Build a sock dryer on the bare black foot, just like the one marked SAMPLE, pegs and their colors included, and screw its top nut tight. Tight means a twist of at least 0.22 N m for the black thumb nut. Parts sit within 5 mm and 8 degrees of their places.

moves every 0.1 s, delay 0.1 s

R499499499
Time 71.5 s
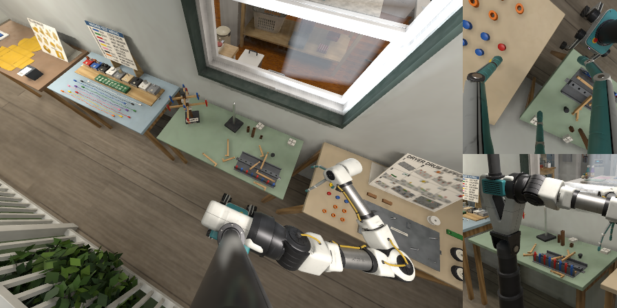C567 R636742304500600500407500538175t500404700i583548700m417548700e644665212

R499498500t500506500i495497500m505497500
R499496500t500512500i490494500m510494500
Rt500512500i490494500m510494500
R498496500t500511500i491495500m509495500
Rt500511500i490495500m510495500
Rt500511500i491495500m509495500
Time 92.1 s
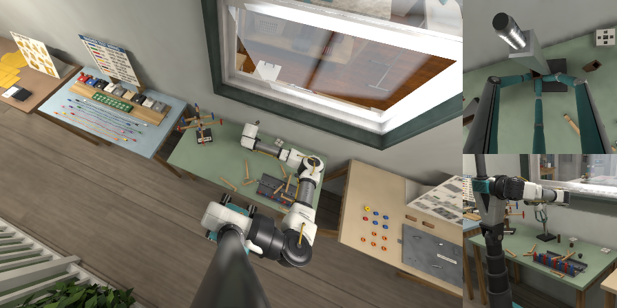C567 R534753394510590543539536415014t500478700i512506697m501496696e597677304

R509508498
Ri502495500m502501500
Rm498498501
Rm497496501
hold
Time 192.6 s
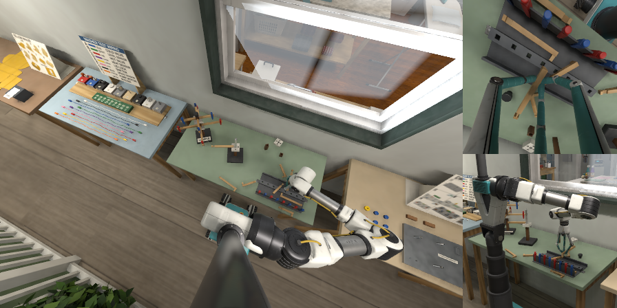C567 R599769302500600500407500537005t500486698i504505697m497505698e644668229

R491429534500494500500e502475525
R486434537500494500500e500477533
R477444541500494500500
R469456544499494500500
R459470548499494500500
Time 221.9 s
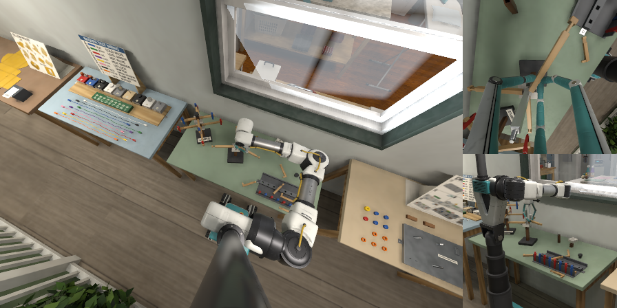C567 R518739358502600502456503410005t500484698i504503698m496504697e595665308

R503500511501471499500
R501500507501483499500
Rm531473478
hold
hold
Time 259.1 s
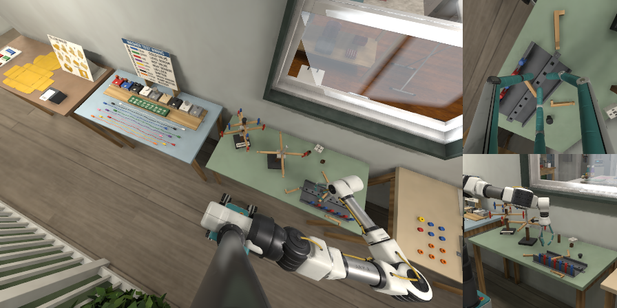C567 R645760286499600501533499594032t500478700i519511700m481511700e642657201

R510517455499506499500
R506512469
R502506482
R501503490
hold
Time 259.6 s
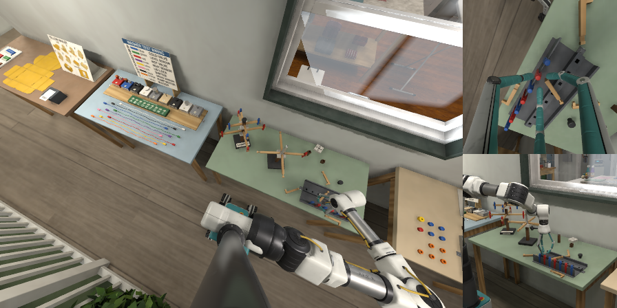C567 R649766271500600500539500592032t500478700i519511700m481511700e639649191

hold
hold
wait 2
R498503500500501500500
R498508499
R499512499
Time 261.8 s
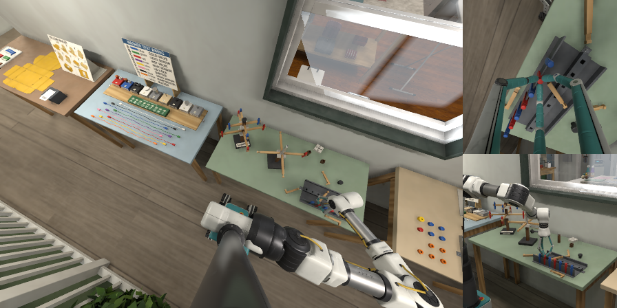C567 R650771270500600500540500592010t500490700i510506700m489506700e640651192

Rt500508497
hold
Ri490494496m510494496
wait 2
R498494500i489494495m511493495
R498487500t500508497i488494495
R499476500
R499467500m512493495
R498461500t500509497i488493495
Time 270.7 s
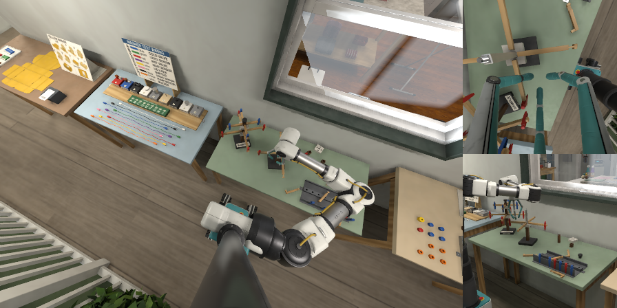C567 R574731336504600501430503428032t500478699i519511699m481511699e632667272

R562499449501550500500
R562500449501550500500
R562501449501550500500
R561505449501550501500
R560510450501550501500
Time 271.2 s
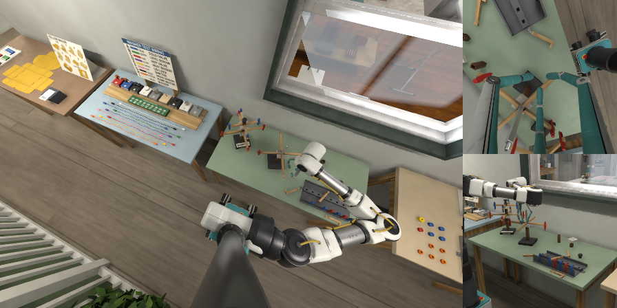C567 R598732317503600501401503487032t500478699i519511699m481511699e643664242

R560515451501550501500
R559521452500550500500
R559525453500550500500
R558529453500550500500
R558531453501550500500
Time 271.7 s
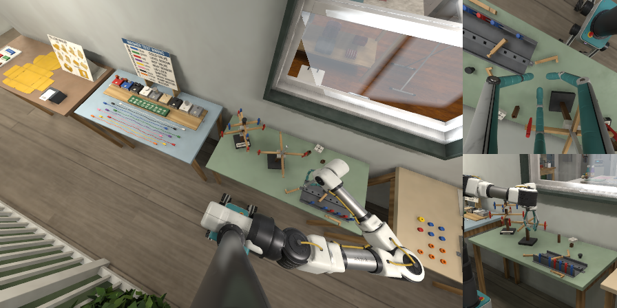C567 R622739299502600500415501552032t500478699i519511699m481511699e645659213

R557532452501550500500
R557532452501550500500
R557532452501550500500
R557532453501550500500
R557532453500550500500
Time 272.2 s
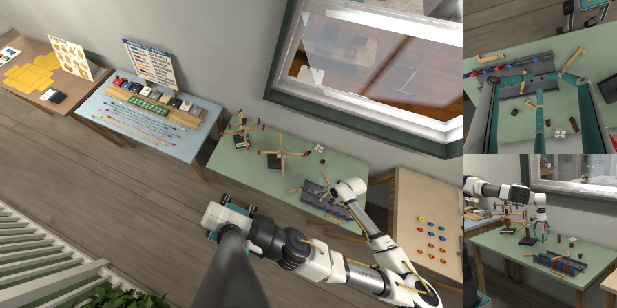C567 R644752282500600500466500594032t500478699i519511699m481511699e641652195

R556531454500549500500
R552528457500545500500
R545524463500539499500
R533517472500529499500
R522511481500520499500
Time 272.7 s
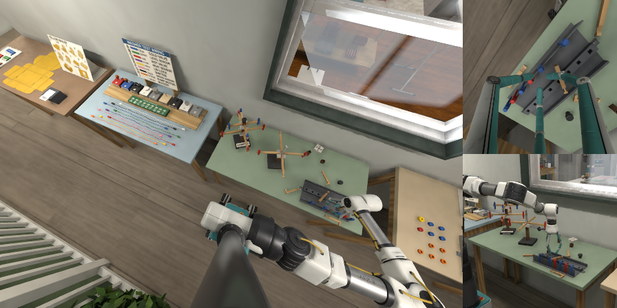C567 R665764266500600500526500596032t500478699i519511699m481511699e638648189

R512506489
R506503494500506500500
hold
hold
hold
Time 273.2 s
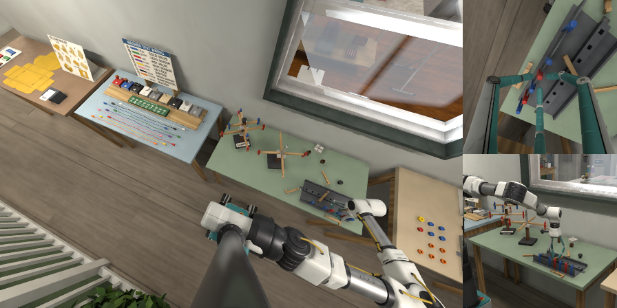C567 R670767262500600500539500592032t500478699i519511699m481511699e638647188

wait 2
R498503500
R498508499501500499500
R498512499
R498513499
R498509499
R498505499
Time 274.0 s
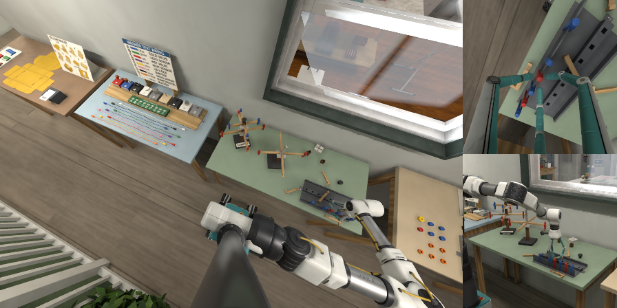C567 R670770262500600500540500592032t500478699i519511699m481511699e638648189

hold
Rt500503500i498498500m502499500
Rt500505500i496497500m504498500
Rt500505500m504498500
Rt500505500i496498500m504498500
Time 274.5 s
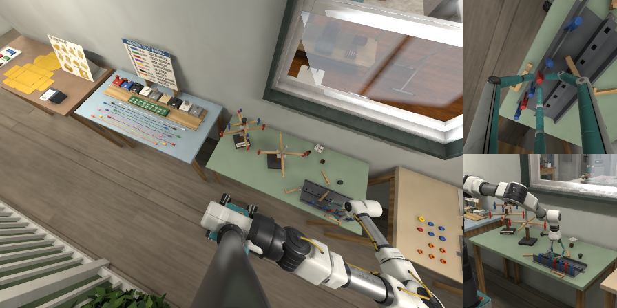C567 R670772262500600500540499592028t500480699i517510699m482510699e639649190

Rt500505500i496498500m504498500
Rt500505500i496498500m504498500
Rt500505500i496498500m504498500
Rt500505500i496498500m504498500
Rt500505500i496498500m504497500
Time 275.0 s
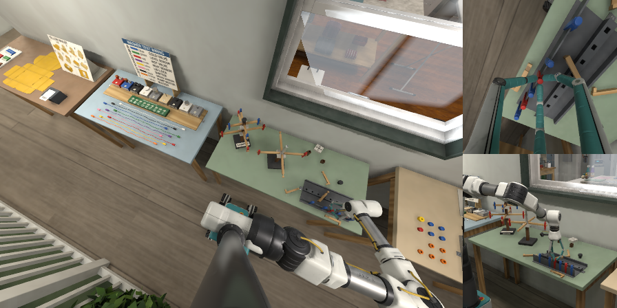C567 R670772262500600500540499592013t500489699i511507699m488507699e638649190

Rt500502499i498499499m502498499
Rt500505498i492495497m507496497
Rt500509496i487492494m512493494
Rt500511496i486492494m514492494
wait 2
R499493500
R499486500
R499474500e497496491
R498465500e495493488
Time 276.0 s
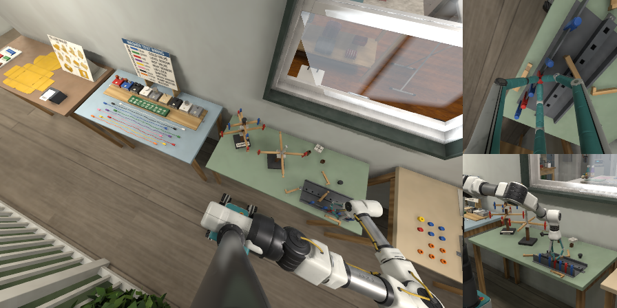C567 R670770262500600500540499592008t500491699i509505699m490506699e638648189

R497459500e494493487
R495456504500498500500
R487458519499492500500
R478460535499485500500
R469462551499479500500
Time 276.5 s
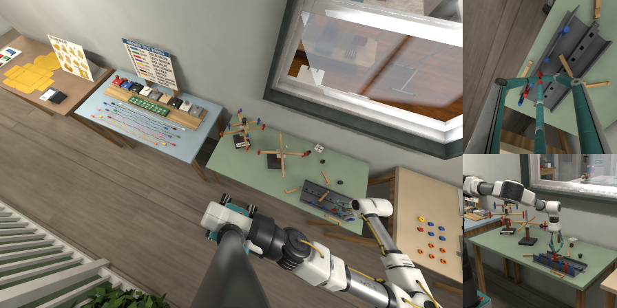C567 R669758263501600501539499592008t500491699i509505699m490506699e636645185

R463463559499475500500
R461464563499473500500
R460464564499472500500
R460464565499472500500
R460464565499472500500
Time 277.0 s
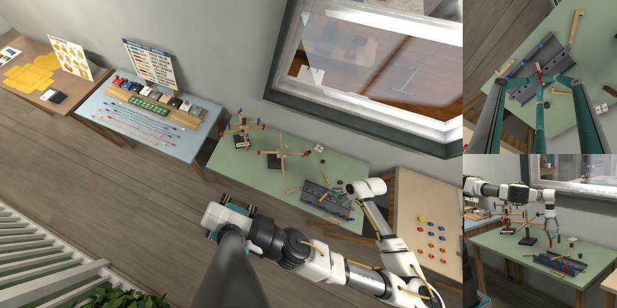C567 R656742285501600500507500600008t500491699i509505699m490506699e641651196

R460464565499472500500e511516558
R460464565499472500500e509511563
R460464565499472500500e506508566
R459466565499472500500e502508570
R459470565499472500500e498507571
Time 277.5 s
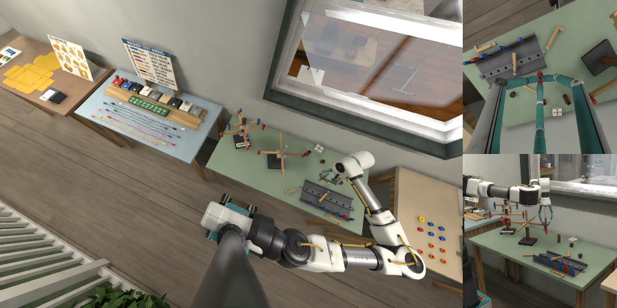C567 R640729310501600498469502595008t500491699i509505699m490506699e645657219

R458475566499472500500
R458483567499472500500
R457490568499472500500
R457497569499472500500
R456502570499472500500
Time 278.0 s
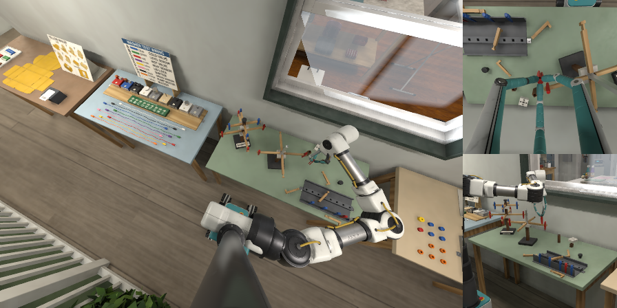C567 R625721335501600497436503577008t500491699i509505699m490506699e642660248

R456505570500472500500
R456506571500472501500e464502571
R456506570500472501500e460498568
R456506570500472501500
R456506570500472500500
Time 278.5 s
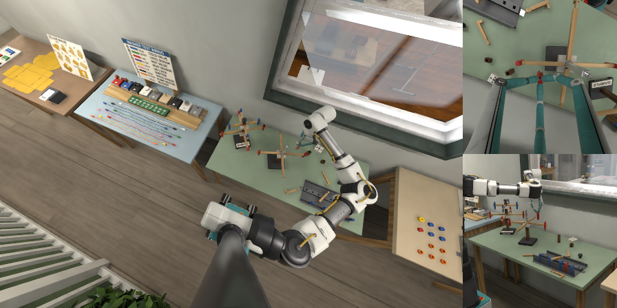C567 R608723362501600496412503548008t500491699i509505699m490506699e629661276

R457506569500473500500
R460506563500475500500
R465504555500478500500
R474503540500483500500
R482501527501489500500
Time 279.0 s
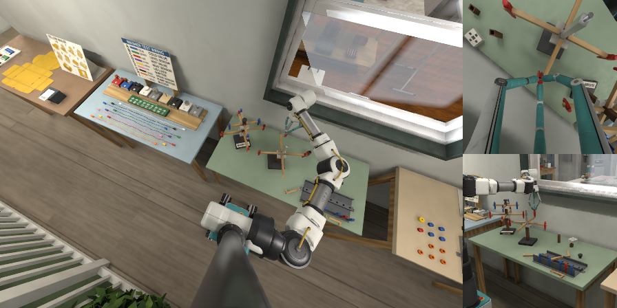C567 R594725385501600494402502517008t500491699i509505699m490506699e607660300

R490500515501493499500
R495499507
R497499503
hold
R498499500501500500500
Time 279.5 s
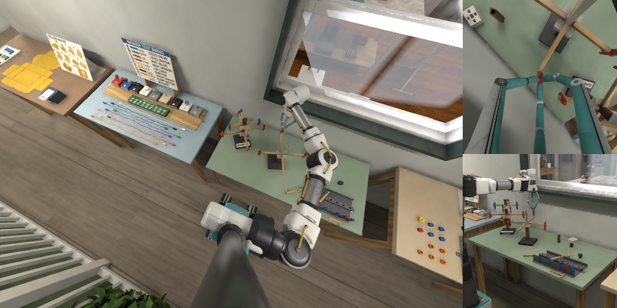C567 R589726394502600495400503504008t500491699i509505699m490506699e599659306

hold
hold
R498499499500500500500
hold
hold
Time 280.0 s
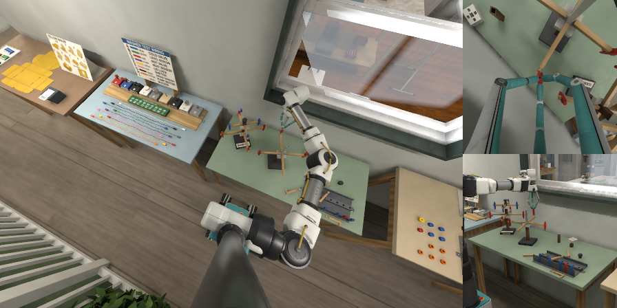C567 R589726395502600496400502504008t500491699i509505699m490506699e599659306

Ri486494494m512492495
hold
hold
hold
R501500497500502502500
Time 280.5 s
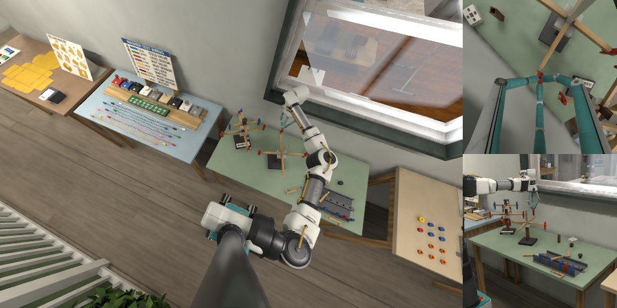C567 R589726395502600495400502504008t500491699i509506699m490505699e599659306

R504501495501504503500
R504502494
R503501496501502502500
R500501497i488492495m514493495
R499502499
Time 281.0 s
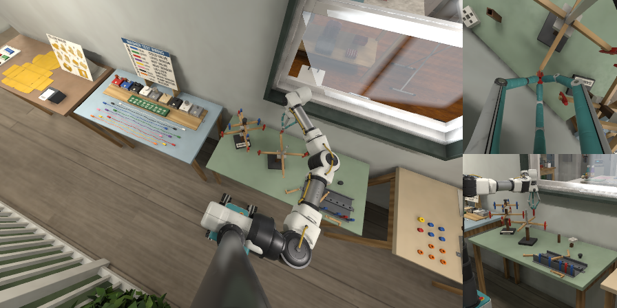C567 R590727394499600496400500507008t500491699i509506699m490505699e601660305

R498505499
R499508499
R499513498
R499519498
R499523498
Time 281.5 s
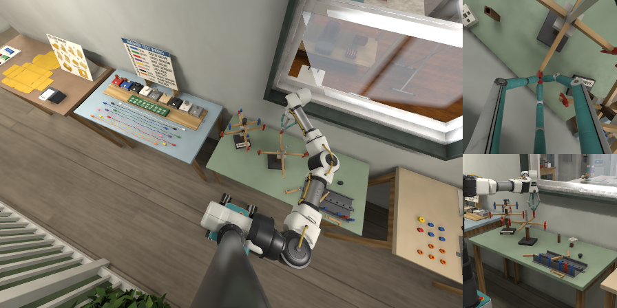C567 R590730394499600496400499507008t500491699i509505699m490506699e601661304

R499525498e498510500
R498522498
R499517498
hold
R499504499
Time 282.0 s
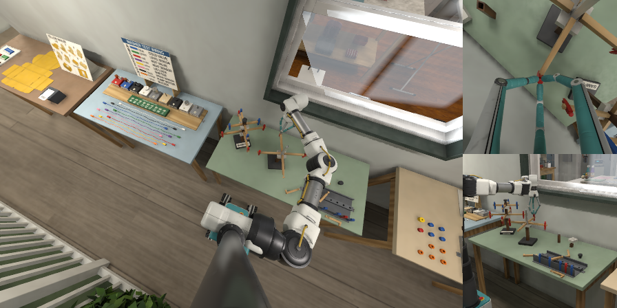C567 R590738393499600496400499507008t500491699i509505699m490506699e601665304

hold
hold
hold
Rt500507497i490495496m510494496
Rt500502499i497498499m503498499
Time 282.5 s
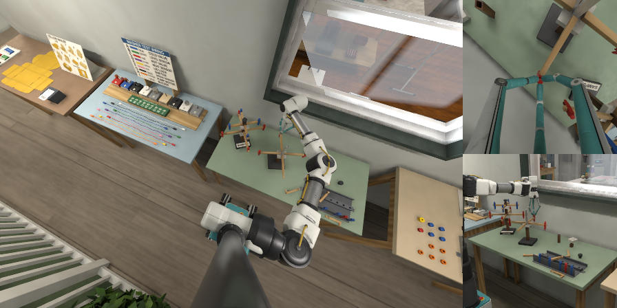C567 R590740393499600496400499507008t500491699i509505699m490506699e601665304

Rt500499500i501500500m499500500
Rt500499500i501501500m499501500
Rt500498500i501501500m499501500
Rt500498500i502501500m498501500
Rt500494500i505502500m495503500
Rt500492500i506503500m494503500
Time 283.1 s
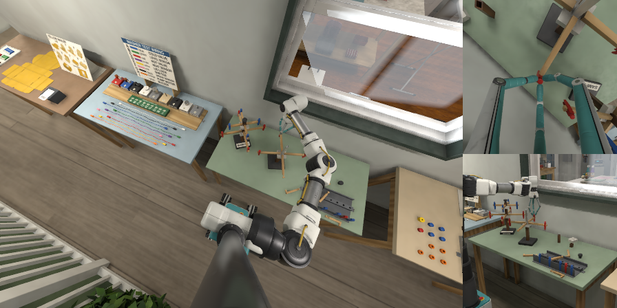C567 R590740393499600496400499507014t500488699i511507699m488507699e601665304

Rm496502500
Ri502502500
hold
hold
R498494499
R498489499
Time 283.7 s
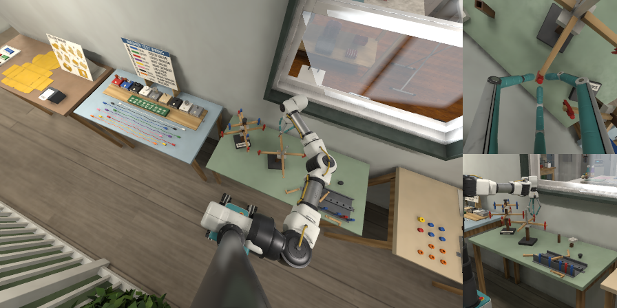C567 R590740393499600496400499507028t500480699i517510699m483510700e601665304

R498479499
R497470496
R490461488
R482455478
R477451468
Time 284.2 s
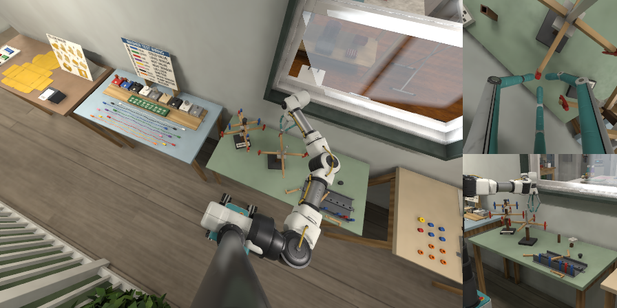C567 R589731391499600496400499507028t500480699i517510699m483510700e603662303

R475448461e528483480
R478451460e526483480
R483457463e523478482
R489470474
hold
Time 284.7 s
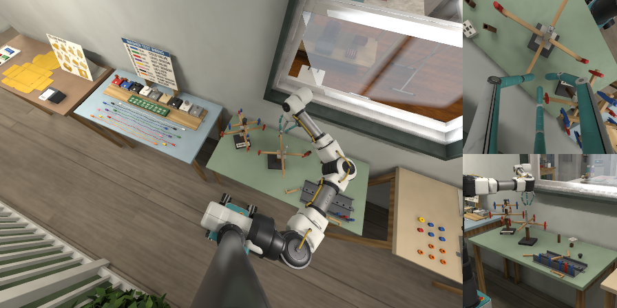C567 R581713378499600497400500507028t500480699i517510699m483510700e613656296

R497493493
hold
hold
hold
hold
R498499500 B497491500
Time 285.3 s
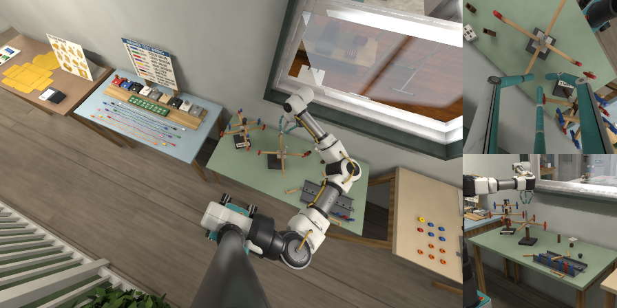C567 R580710376499600496400499507028t500480699i517510699m483510700e615653294

B492476500
B488462500
B487456500
B488459500
B491472500
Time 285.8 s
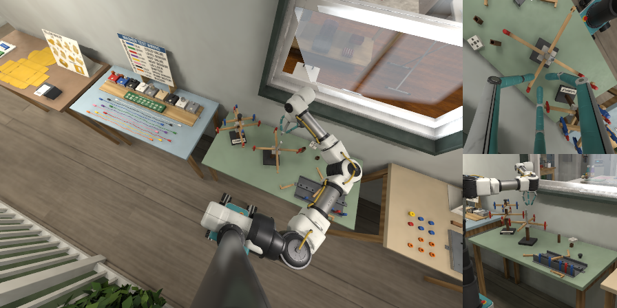C567 R583710375499600496400499507028t500480699i517510699m483510700e617653294

hold
hold
hold
hold
hold
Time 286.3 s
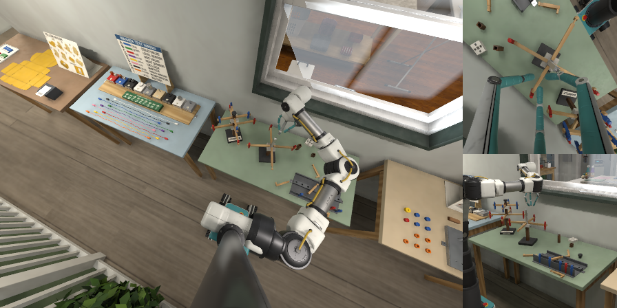C567 R578710377499600496400499507028t500480699i517510699m483510700e613653296

hold
hold
hold
hold
hold
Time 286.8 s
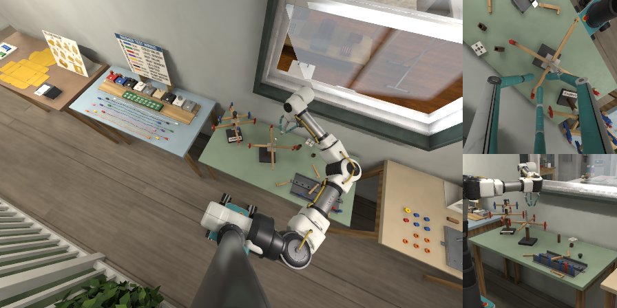C567 R581710376499600496400499507028t500480699i517510699m483510700e615653294

R501501495500502500500t500498500i502501500m498501500 B500500500
R506503489500505500500
R516509478500510499500
R526514468500515499500
R535520456500521499500
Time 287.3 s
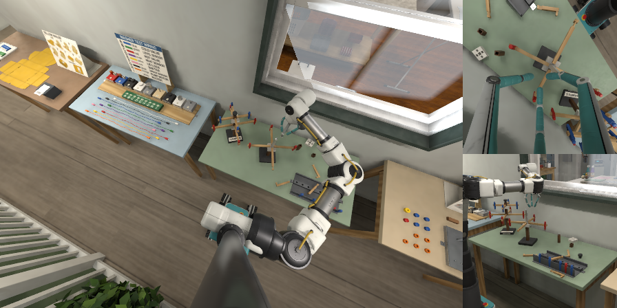C567 R583712372499600496401499513032t500478699i519511699m481511700e618654292

R542524447500526499500
R546527441500528499500
R547528439500529499500e538512433
R547528438500530499500
R547528438500530499500
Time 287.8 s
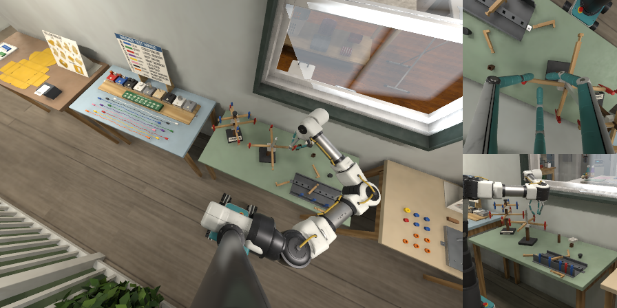C567 R600722352499600497411500546032t500478699i519511699m481511700e633661272

R547528438500530499500
R547528438500530499500
R548528438500530499500
R548528438500530499500
R548528437500530499500
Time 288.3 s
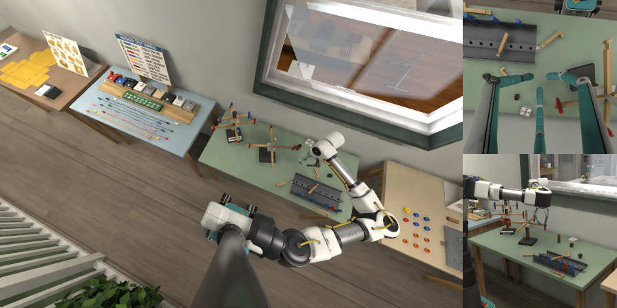C567 R620734329499600498437501577032t500478699i519511699m481511700e643663244

R548528438500530499500
R548528438500530499500
R548527438500530499500
R548527438500529499500
R548527438500529499500
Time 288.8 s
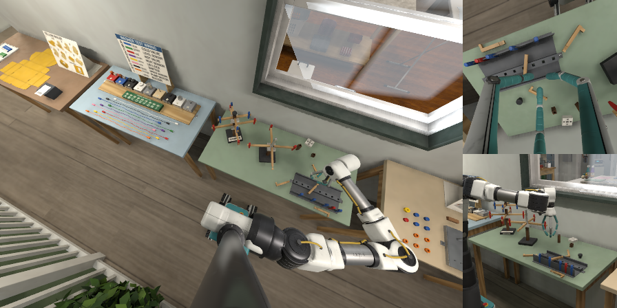C567 R639745306499600499472501596032t500478699i519511699m481511700e645661218

R548528438500530499500
R549528438501530499500
R549528437501530499500
R548527438501529499500
R544525443500527499500
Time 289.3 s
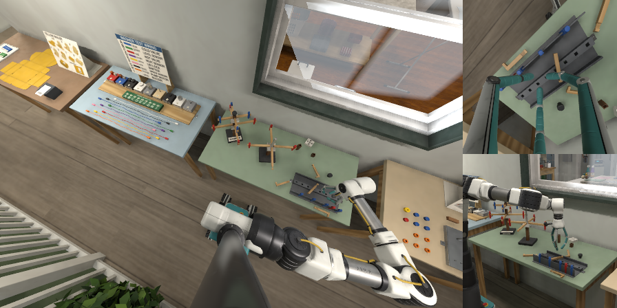C567 R658757283500600499512501599032t500478699i519511699m481511700e642654199

R538521450500524499500
R528516463500518499500
R519510475501512499500
R510505485500507499500
R505502492
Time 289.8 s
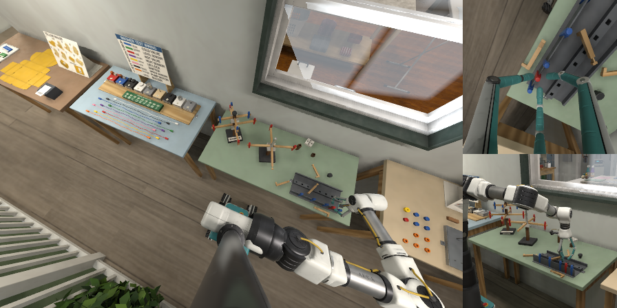C567 R671764268500600500538500592032t500478699i519511699m481511700e639650192

R501500496500502500500
hold
hold
hold
hold
R500507501
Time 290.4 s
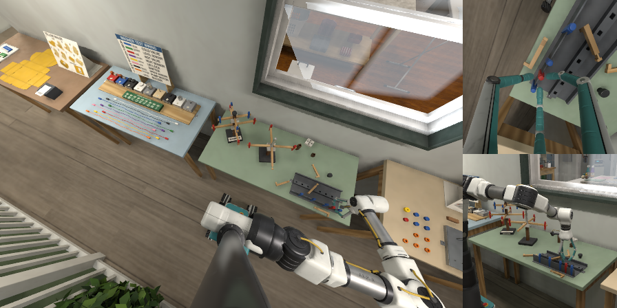C567 R672765266500600500540500591032t500478699i519511699m481511700e639649191

R501514502500499500500
R501519502
R501518502
R500512500
hold
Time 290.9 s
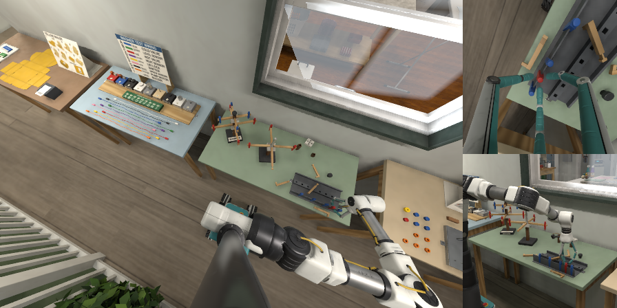C567 R673771267500600500540500592032t500478699i519511699m481511700e640651193

hold
Rt500502500i498499500m503499500
Rt500504500i496497500m505498500
Rm504497500
Rt500504500i496497500m504497500
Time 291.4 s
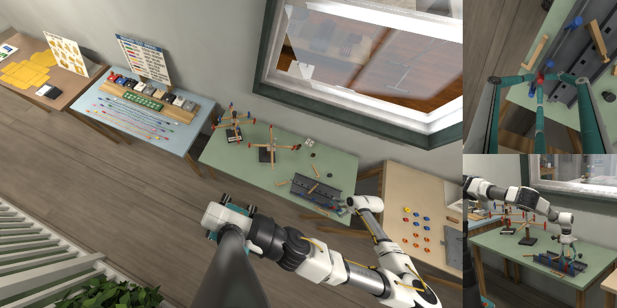C567 R673772267500600500540500592025t500481699i516509699m484510700e640652194

Rt500504500i496498500m504497500
Rt500504500i496498500m505498500
Rt500504500i496498500m505498500
Rt500504500i496498500m505498500
Rt500504501i496498500m501499500
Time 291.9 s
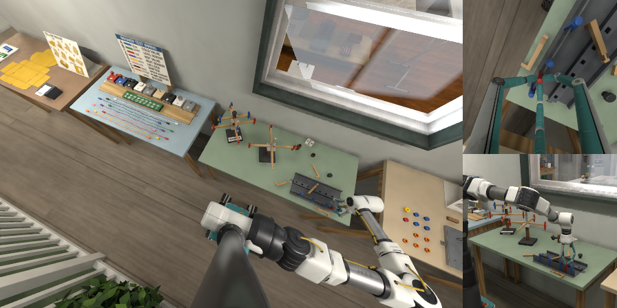C567 R673772267500600500540500592012t500487699i511506700m490506700e640652194

Rt500500501i500500499
Rt500503498i494497497m507496497
Rt500507496i489494495m512493495
Rt500509496i487493495m514492494
Rm513493495
hold
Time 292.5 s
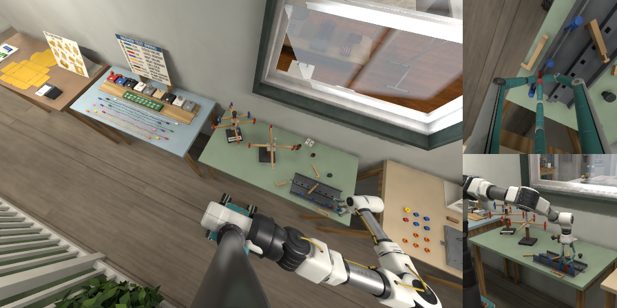C567 R673772267500600500540500592009t500489698i510506699m491505699e640652194

Rm513493495
Ri487493495
Rt500508497
Ri486492495m514493494
R498497500t500509497
R498493500
R498486500
R499475500
